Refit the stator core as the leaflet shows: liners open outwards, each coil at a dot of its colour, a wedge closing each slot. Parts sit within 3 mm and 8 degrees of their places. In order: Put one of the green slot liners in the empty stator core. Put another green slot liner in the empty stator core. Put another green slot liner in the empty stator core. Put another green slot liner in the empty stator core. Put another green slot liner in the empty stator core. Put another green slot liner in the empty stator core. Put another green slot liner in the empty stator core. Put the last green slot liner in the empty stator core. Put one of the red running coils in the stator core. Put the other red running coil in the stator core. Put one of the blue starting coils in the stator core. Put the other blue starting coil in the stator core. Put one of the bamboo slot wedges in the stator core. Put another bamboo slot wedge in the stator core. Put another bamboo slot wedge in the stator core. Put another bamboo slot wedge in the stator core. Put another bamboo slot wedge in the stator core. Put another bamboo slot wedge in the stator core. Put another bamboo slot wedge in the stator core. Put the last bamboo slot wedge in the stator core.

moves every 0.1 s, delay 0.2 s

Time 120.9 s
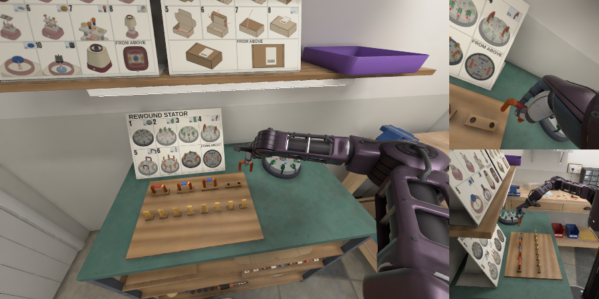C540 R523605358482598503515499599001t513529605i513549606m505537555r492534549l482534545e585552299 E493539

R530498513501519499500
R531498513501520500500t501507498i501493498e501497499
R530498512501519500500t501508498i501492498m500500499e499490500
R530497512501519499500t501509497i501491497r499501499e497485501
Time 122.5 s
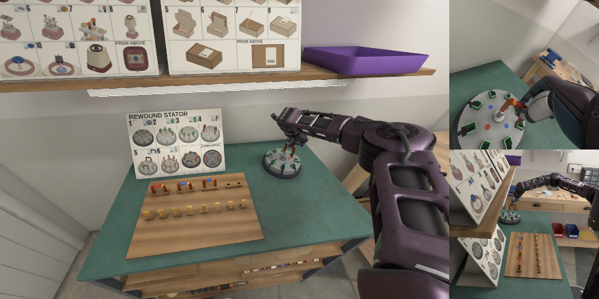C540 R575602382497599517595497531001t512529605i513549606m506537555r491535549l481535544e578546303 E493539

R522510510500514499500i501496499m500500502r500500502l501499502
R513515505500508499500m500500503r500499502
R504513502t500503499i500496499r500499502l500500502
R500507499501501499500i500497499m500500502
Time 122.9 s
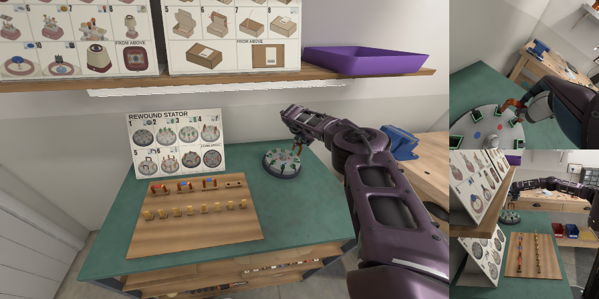C540 R586606386501599517599497510002t512529605i514549606m506537556r491535550l482534545e569552308 E493539

Rm500500502r500500502
R500499498t501502499l501499501
Rt501503499m500500502
Rt501505499i501496499m500500501
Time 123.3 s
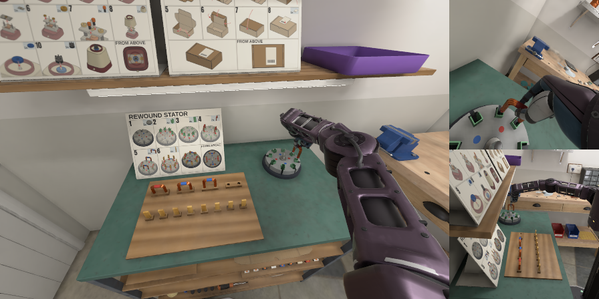C540 R586609387502598518600496508002t512529605i513549606m506537559r491534552l482534547e567555309 E493539

Rt501509498i501492498m500500499r500500499l500500499
Rt501510497i501491497m500500497r500500498l500500498
Rt501508498
Rt500506498i501493497m500500497r500500498l500501498
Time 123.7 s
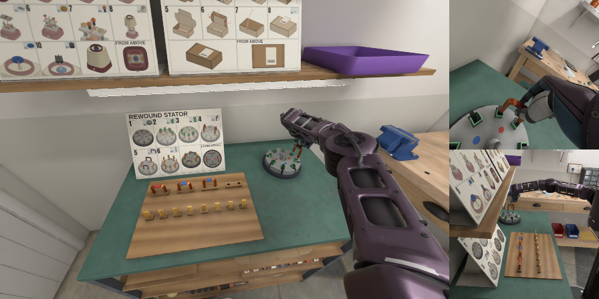C540 R587609387502598518600496508001t513530604i513549606m506537559r492534552l482533547e567555309 E493539

Rt500504499i501495499r500501498
R498499499500501499500t500503499i500497499m499500500r500501500l500501500
R497501499500501497500t501506498i501494498m500500501r500500501
R497503499499501497500t501505498i501495498
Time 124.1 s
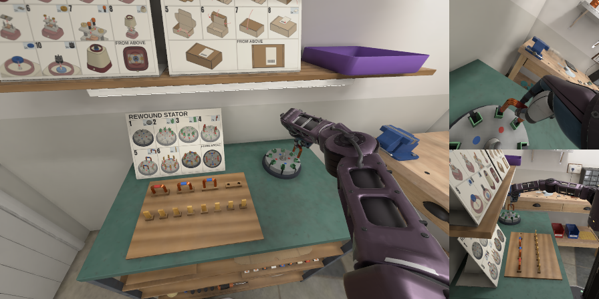C540 R587609387502598518600496508001t512529605i513549606m506537556r492535550l482534545e567555309 E493539

R498503499t501504499i501496499
R499504499t501508498i501493498
R499506499t501510497i501491497m500500499r500501499l500500499
R499508498i501490497m500500498r500500498l500500498
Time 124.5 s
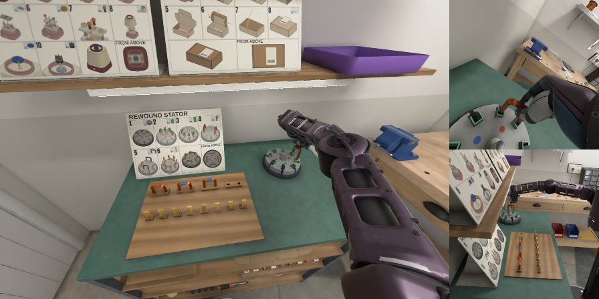C540 R586610387505598517600493507002t513529604i514549606m506537557r492535551l482534546e564556310 E493539

R498510498t501508498r500500498
R498511499500500501500i502491497m500500498r500501498
R499512499500500503500t500507498i501492497
R500513499500500505500t501506498i501495498
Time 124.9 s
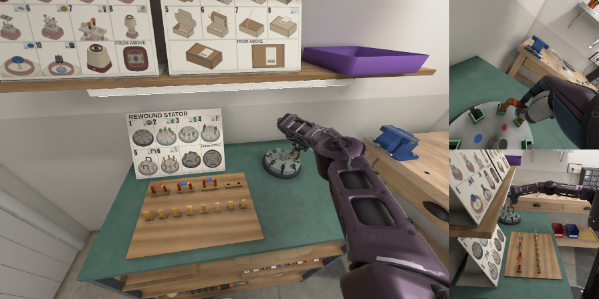C540 R586614387505598517600493506001t513529604i513548606m506537555r492535549l482534544e564558310 E493539

R500511499500500505500t500505499i500496499m500500501r500499501l501500501
R499508498m500500502r500499502l501500502
R499505498501500500500t501507498i501493498
R499503499501500498500t501506498i501494498
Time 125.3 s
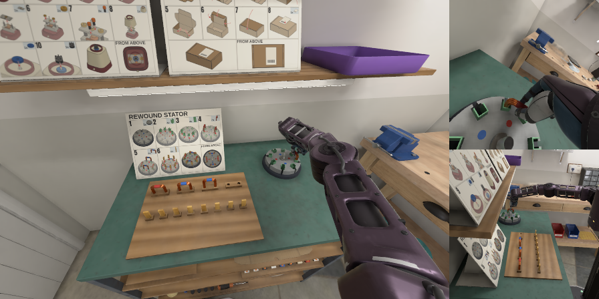C540 R586619387499599516600500506001t512529605i513549606m506537555r492535549l482534544e562562310 E493539

R499501499t501504499i501495499
Rt501503499i501496499m500500501r500500501
Rm500499502l500499501
Rt500502499i500497499r500499502
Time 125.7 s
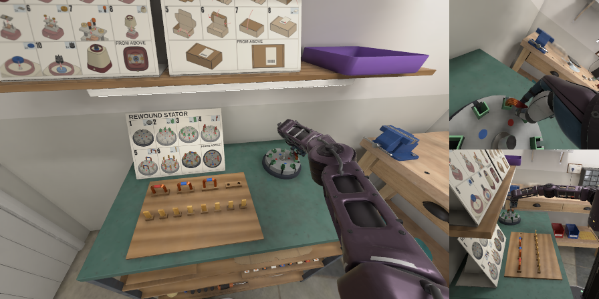C540 R586621387501599517600498506001t512529604i513549606m506537556r492535550l482534546e562563311 E493539

Rm500500502l500499502
hold
Rt500504499
Rt500501500i500499500l500500499
Rt500499500i500501500m500499499r500500499
Rt500496500i500503500
Rt500495500i499505500
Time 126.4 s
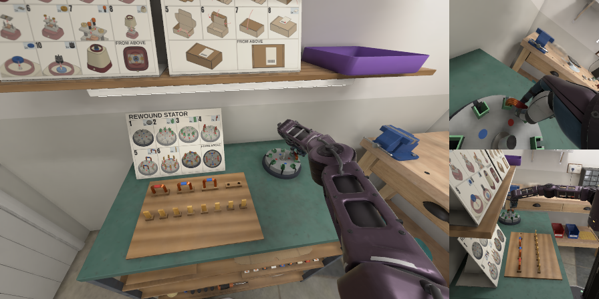C540 R586621387501599517600498506002t512528604i513549606m506537559r492534552l482533547e562563311 E493539

Rt500493500i499508500m500500502r500500502l500500501
Rt500496500
Rr500500503
Rm499500502l501500501
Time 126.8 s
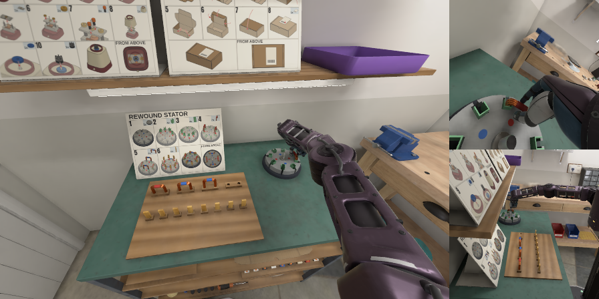C540 R586621387501599517600498506011t512522604i512556606m506536559r492534552l482533547e562563311 E493539

Rr500500502l501500501
R499498498m500500502l500500501
R499491498l500500502
R496484498500499500500
R483479495500495500500e515477496
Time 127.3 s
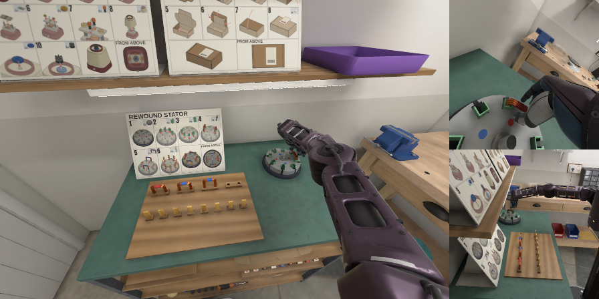C540 R586621387501599517600498506013t512521604i512558606m505536562r492534555l482533549e562563310 E493539

R469479490500491500500i500499499e520472492
R456484485500487500500e519474492
R447492482500484500500e511476494
R443497482499483501500e503481497
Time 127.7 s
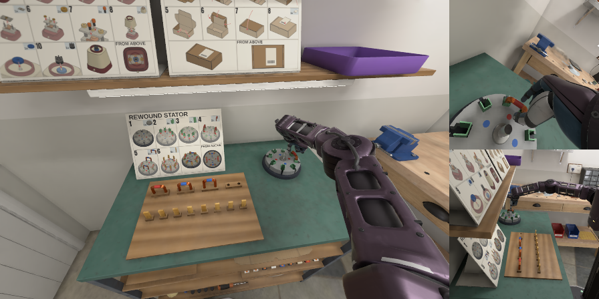C540 R580614385500599517599498513013t512521604i512558606m506536562r492534556l482533550e568555309 E493539

R442500482499483501500e498486499
R442500482499482501500e495490501
R441500482500482501500e490490503
R441500482500482501500e483487505
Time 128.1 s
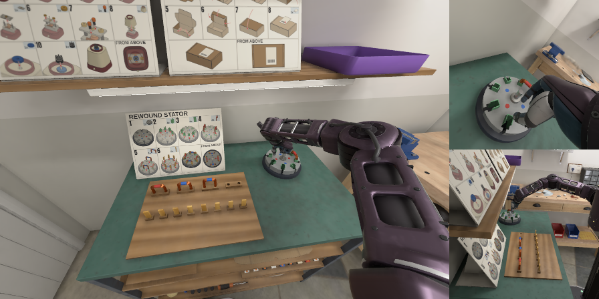C540 R558612379496599516594498535013t512521604i512557605m506536562r492534556l482533550e570547307 E493539

R442500483500482500500e481488505
R442499483499483500500e479493506
R443500483499483501500e479496506
R444500482500483501500e477497506
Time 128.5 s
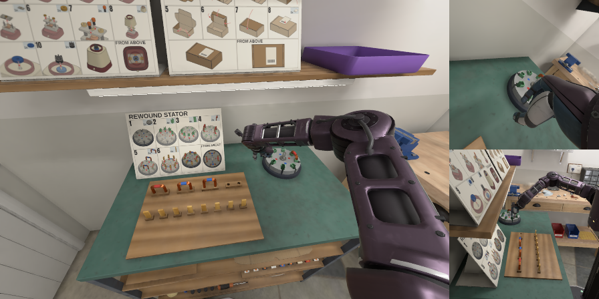C540 R534612372492599515582498558013t512521604i512557605m506536562r492534556l482533550e564542309 E493539

R443500482500482501500e475499506
R443499483500483500500e473499505
R443500483500483500500e470500505
R442500483500482501500e470501504
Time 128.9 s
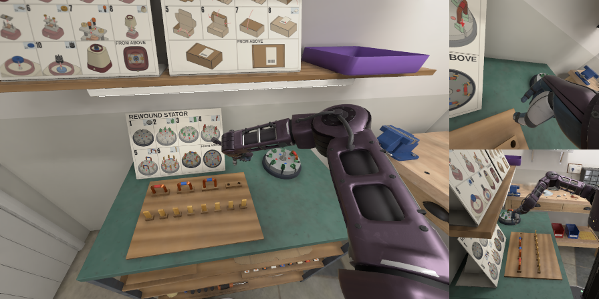C540 R511612365488599512565499576013t512521604i512557605m506536562r492534556l482533550e555541311 E493539

R443500482499482501500e469502503
R444500482499483500500
R443500483500483500500
R442500483500483501500
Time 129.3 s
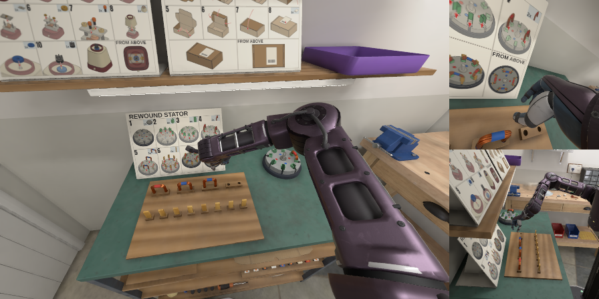C540 R488612358485599508545499589013t512521604i512557605m506536562r492534556l482533550e542541313 E493539

R442499483500482501500
R442500482500482501500
R443500482500483500500
R443500482500483500500e467523495
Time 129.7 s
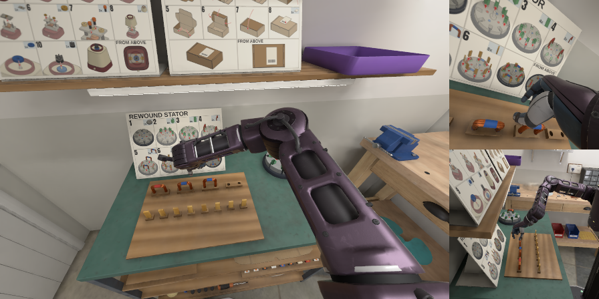C540 R465613352484599504522500598013t512521604i512557605m506536562r492534556l482533550e529544313 E493539

R446499483501483501500e473530495
R455500487501486501500e477530495
R466500490500489501500
R480500494e489516495
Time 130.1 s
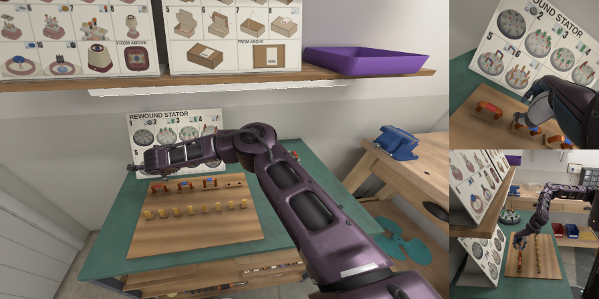C540 R442613345483599499497500600013t512521604i512557605m506536562r492534556l482533550e515552311 E493539

hold
hold
hold
hold
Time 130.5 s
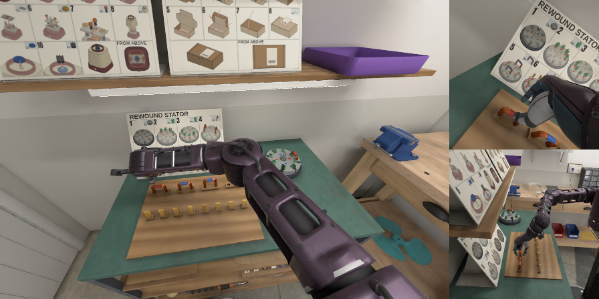C540 R432613342483599497487501599013t512521604i512557605m506536562r492534556l482533550e510559309 E493539

hold
R500508499e500511500
R501517499e501521499
R501520499500499500500e502526498
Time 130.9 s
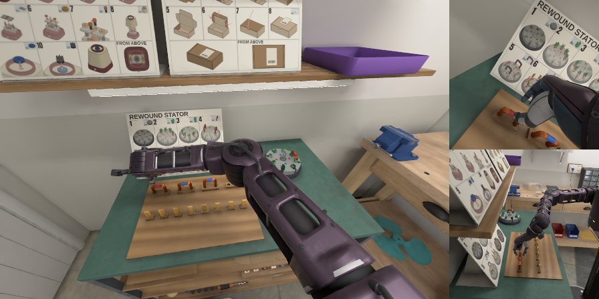C540 R432613342483598498488500599013t512521604i512557605m506536562r492534556l482533550e510559309 E493539

R500518499e501522497
R500516498e499515498
R499511498e500510498
R500505499
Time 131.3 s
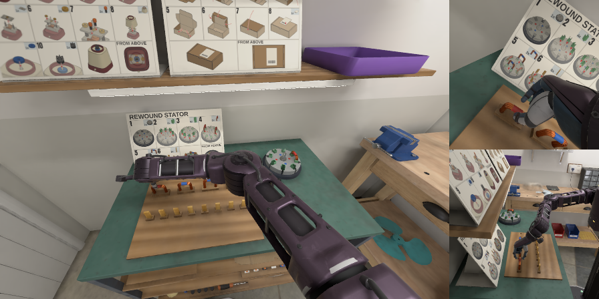C540 R433621342483598497487501599013t512521604i512557605m506536562r492534556l482533550e510568308 E493539

R500501499
R500500499
hold
hold
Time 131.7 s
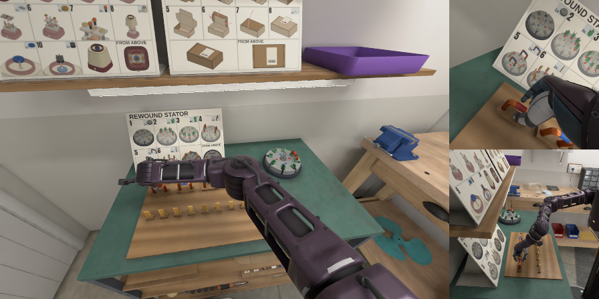C540 R433623342483598497487500599013t512521604i512557605m506536562r492534556l482533550e510570308 E493539

Rt501505500i501491500
hold
Rt500504500i500496500
Rt500504500i500497500
Rt500504500
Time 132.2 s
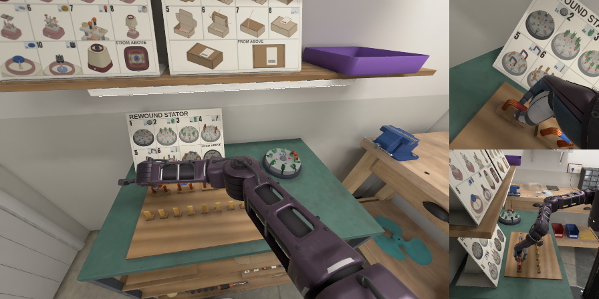C540 R433623342483598497487500599005t513525604i513550605m506536562r492534556l482533550e510571308 E493539

Rt500502500i500499500
Rt500503499i501496499m500500499r500500499l500500499
Rt501508497i502491497m500500497r500500497l500500498
R500496499l501500498
R500488499t501509498i501491497m500500497l501500498
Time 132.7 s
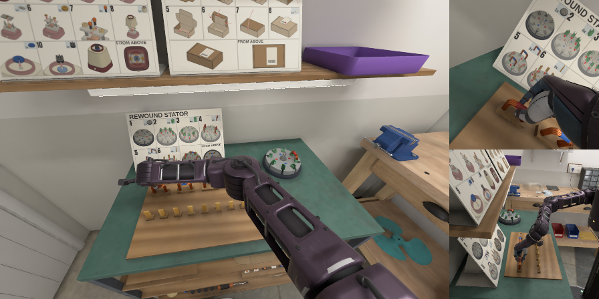C540 R432623342483598497487500599003t513527605i513550606m506536562r492534555l482533550e510570308 E493539

R500478499m500500497r500500498l501500498
R500469499r500500498l500500498
R508466502500504500500m500500497r500500498l500500498
R523467507501509500500e517472509
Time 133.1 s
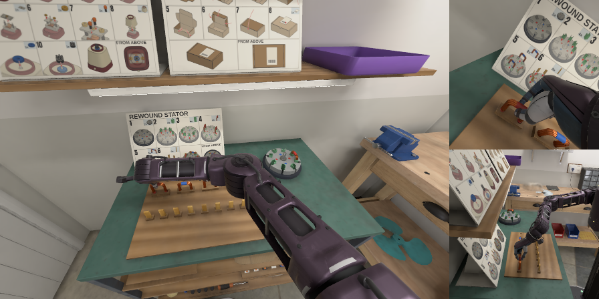C540 R433619342483598497487500599002t513528604i513548605m506536558r492534552l483533547e511568308 E493539

R539475512501514500500m500500497r500500498l500500498e526469511
R548486515500517500500
R552494516500519500500
R553498516500520499500m500501498r499501498l500501499
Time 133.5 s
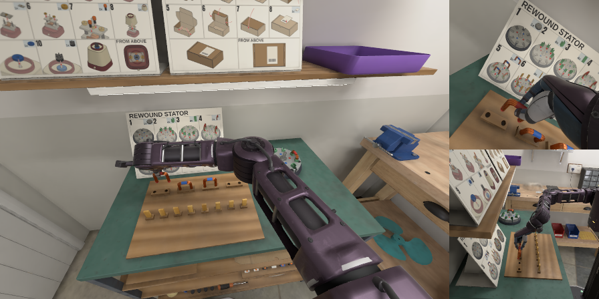C540 R441606345482598501498499600002t513528605i513548605m506537555r492534550l482533545e517558312 E493539

R552498516500520499500e522448499
R552498516500520499500e516442496
R554496517500520499500e516458495
R552497516500519499500e521479497
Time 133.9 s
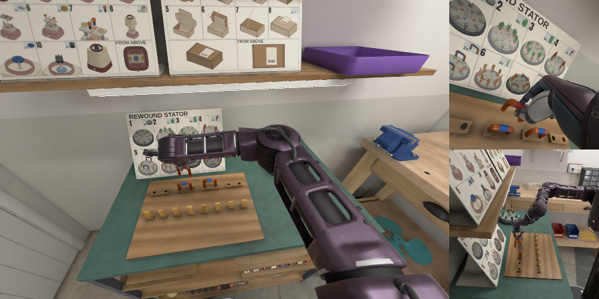C540 R461605352483598505524499597002t513528605i513548605m506537553r491534548l482534544e529549313 E493539

R552497517500519499500e523488498
R552497516500520499500e521488497
R551497516500520499500e515486496
R550497516501519499500e514488496
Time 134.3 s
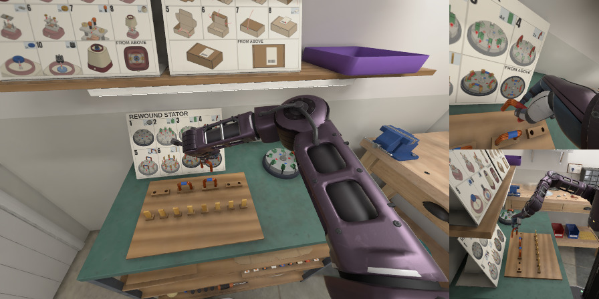C540 R483604359485598510550499587002t513528605i513548605m506538553r491534548l482534543e538537312 E493539

R551497516501519499500e516493497
R551497516501520499500e518499498
R551498516500520499500e518503499
R551498516500519499500e518505499
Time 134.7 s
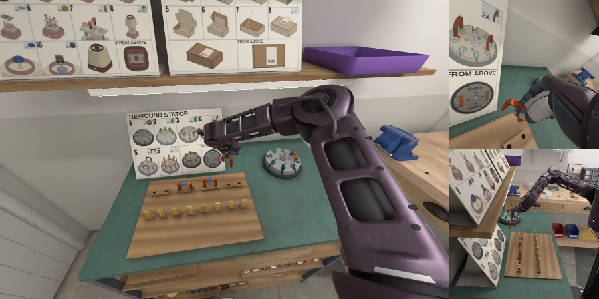C540 R505603367489598514572498570002t513528605i513548605m506538553r491534548l482534543e545532311 E493539

R550497516500519499500e515507500
R550497515500519499500e514507499
R551497516501519499500e510508501
R550497516501519499500
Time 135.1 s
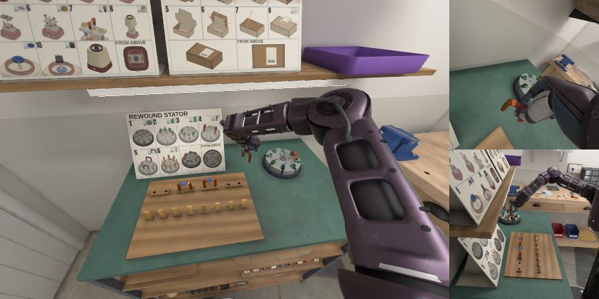C540 R526603374494598516588498547002t513528605i513548605m506538553r491534548l482534543e552534310 E493539

R549500516501519499500
R546505515500518499500
R536510511500514499500
R519515506501508499500
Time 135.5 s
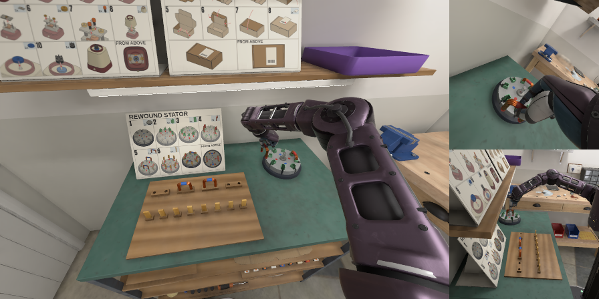C540 R547602381499598518597497522002t513528605i513548605m506538553r491534548l482534543e555538311 E493539

R506513502501503499500
R500506500
hold
hold
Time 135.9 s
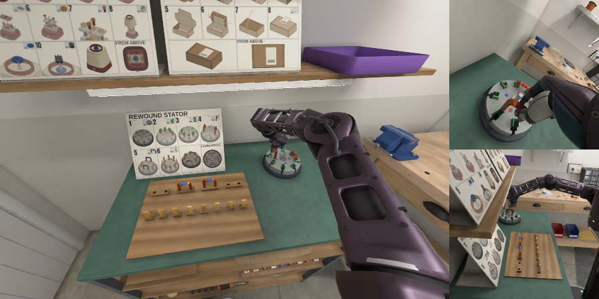C540 R558608384502598517600496508002t513528605i513548605m506538553r491534548l482534543e554546312 E493539

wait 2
R500501499499500502500
R501503499499500504500
R501504499
R500504499
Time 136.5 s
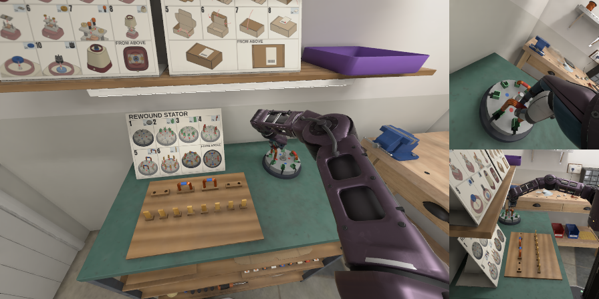C540 R558608384501599517600497509002t513528605i513548605m506538553r491534548l482534543e554547312 E493539

R499505499500500500500
R498506499
R499509499
R500511499500500499500
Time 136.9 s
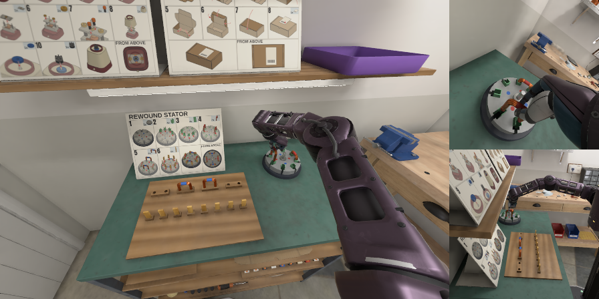C540 R558611384499599517600500508002t513528605i513548605m506538553r491534548l482534543e555548312 E493539

R500512499500500497500
R499512499500500496500
R498512498501500495500
R498510498501500496500e492506502
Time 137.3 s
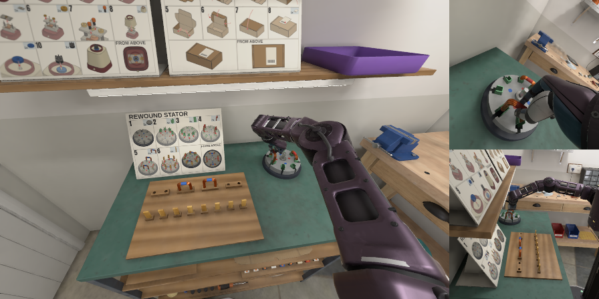C540 R558615385500599516600498508002t513528605i513548605m506538553r491534548l482534543e554551313 E493539

R499508498
R500505499500500501500
hold
hold
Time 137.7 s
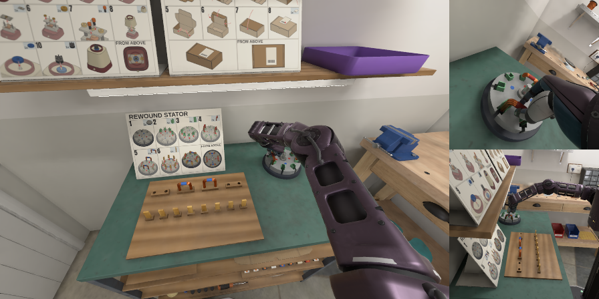C540 R558620384505598517599493508002t513528605i513548605m506538553r491534548l482534543e551554313 E493539

hold
Rt500504499i500496499
Rt500499500i500500501
Rt500498500i500502500
Rt500496500i500504499
Rt500492500i499508499m500500502r500500502l500500501
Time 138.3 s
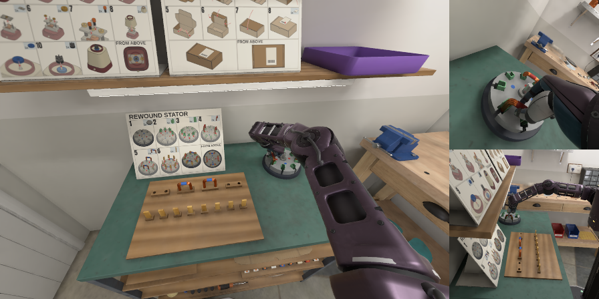C540 R558621384504599517599495509002t513528605i513549606m506538553r491534548l482534543e551555314 E493539

Rt500494500m500499506r500498503l500499503
Rt500497500m500499504r500499504
Rm500498504l500499504
R499495499m500499503r500500502
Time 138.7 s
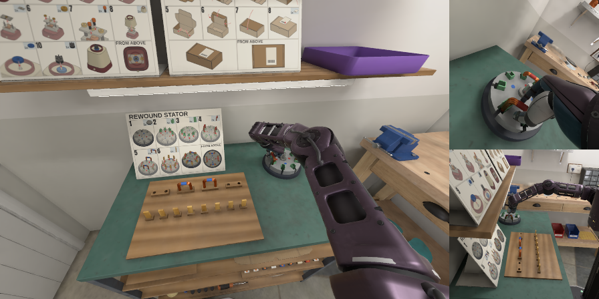C540 R558621384504599517599495509012t513521605i513556605m506537555r491534549l482534545e551555313 E493539

R499489499r500500502l501500503
R495483496499497500500
R487480492497492500500m499500502r500500502
R479482489496487500500
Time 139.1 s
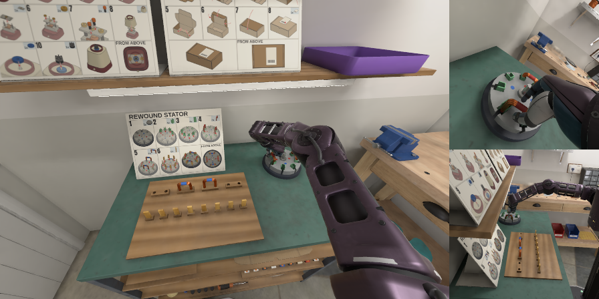C540 R558619384504598517599495509013t513521605i512558605m506535559r491533553l482532549e552553313 E493539

R473488487495484500500
R470494486494483499500m500501501r500501501e500483497
R469497486494482499500
R470499486494481498500
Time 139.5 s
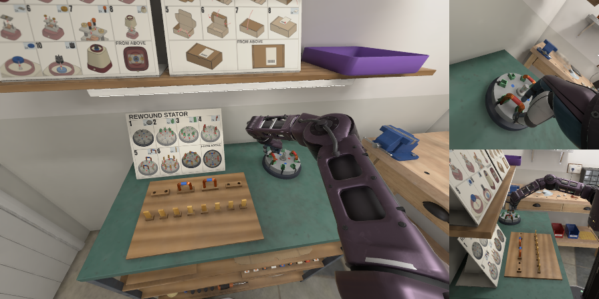C540 R551613381502599512597495525013t513521605i512558605m505535561r491533555l482533550e555545312 E493539

R470500485494481498500m500501501
R470499485495482498500
R469499485495482498500
R469500485495482497500e491492500
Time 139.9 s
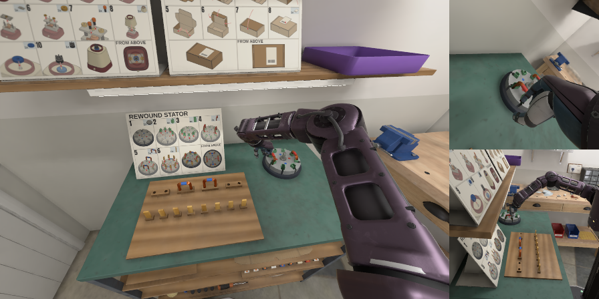C540 R539612375502600505587496549013t513521605i512558605m505536562r492534555l482533550e554540311 E493539

R469500485495482497500e488491500
R469500485495482496500e488493500
R469500485495482496500
R469499486496482496500
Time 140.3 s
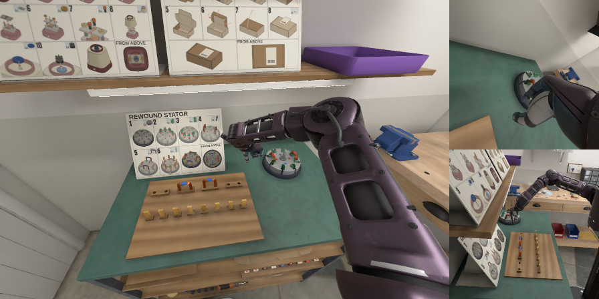C540 R527612369506600499571497570013t513521605i512558605m505536562r492534555l482533550e551537311 E493539

R469499485497481496500
R469500485497481495500
R469500485497482495500
R468500485497482495500e481494499
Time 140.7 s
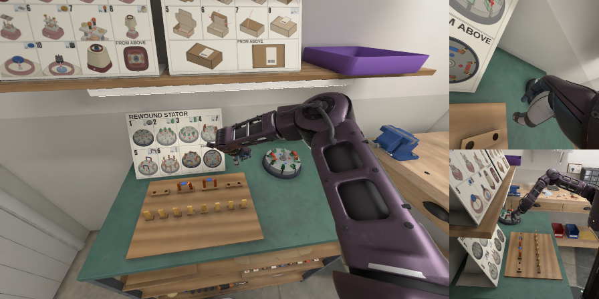C540 R514612363513599495550498586013t513521605i512558605m505536562r492534555l482533550e546535311 E493539

R468500484497482495500
R469500484498482495500
R469500484498482495500
R469500484499482494500
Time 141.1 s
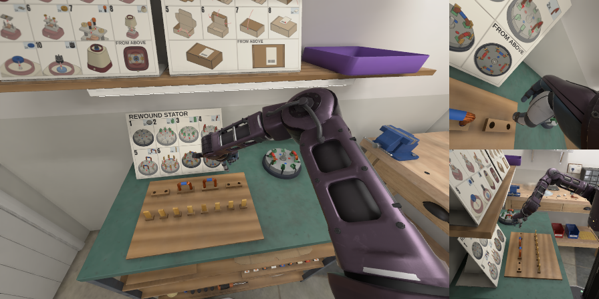C540 R502613358522598496526499596013t513521605i512558605m505536562r492534555l482533550e539534311 E493539

R469500484499482494500
R472500486500484495500
R478500488500487496500e484497497
R486500492500491497500
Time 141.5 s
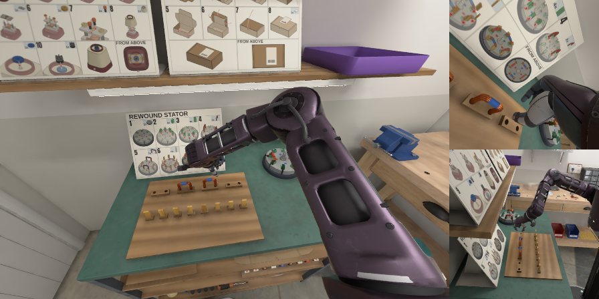C540 R490613352530595500501499600013t513521605i512558605m505536562r492534555l482533550e531533311 E493539

R493499496
hold
hold
hold
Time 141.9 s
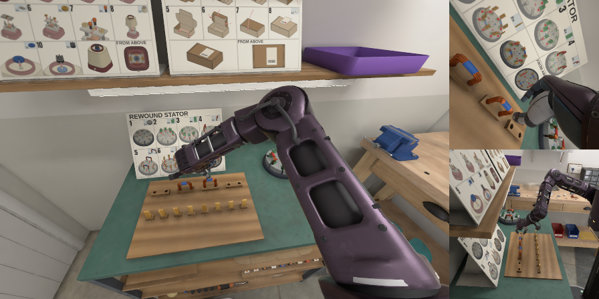C540 R484613349534594505487500599013t513521605i512558605m505536562r492534555l482533550e527532310 E493539

hold
R499509501500501500500e501512504
R499517503500502500500e502523507
R500521503500502500500
R500519501
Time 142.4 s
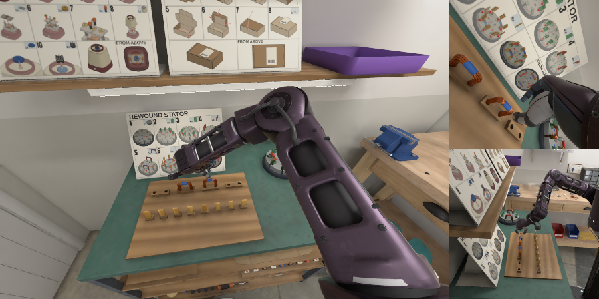C540 R484614349534594504488500599013t513521605i512558605m505536562r492534555l482533550e527534311 E493539

R499515499
R499510499
R499506499
hold
